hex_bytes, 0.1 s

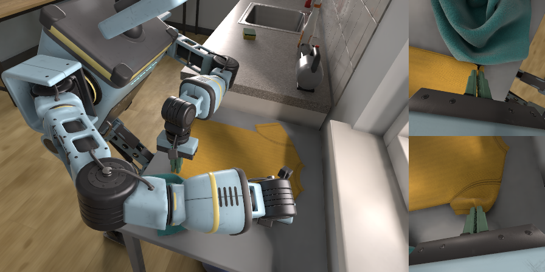R 207 597 368, 17 89 42, 95 -4 -31, 3. L -40 613 519, -2 100 -8, -95 0 30, 5. Base. Camera 1437, 5 67 74, 100 -8 0

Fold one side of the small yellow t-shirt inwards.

87B8057D67DA7827E1FD77E47FC7C87F487180AF07800800800
